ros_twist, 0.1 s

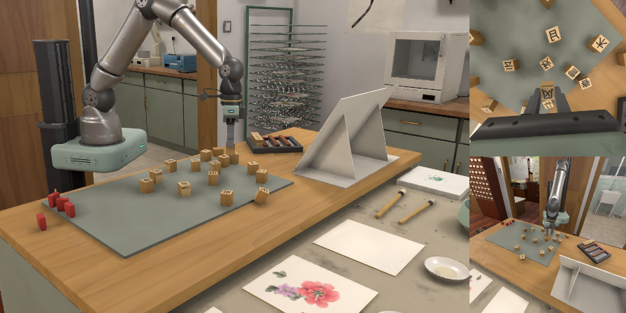R 548 -106 110, 1 -5 -100, -23 97 -5, 27. Base. Camera 835 -1341 468, -21 93 -30, 98 22 1

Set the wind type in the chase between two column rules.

twist: {linear: {x: 0.037, y: 0.256, z: -0.001}, angular: {x: -0.05, y: -0.01, z: 1.15}}
gripper: {position: 0.000}
cmd_vel: {linear: {x: 0.000, y: 0.000}, angular: {z: 0.00}}
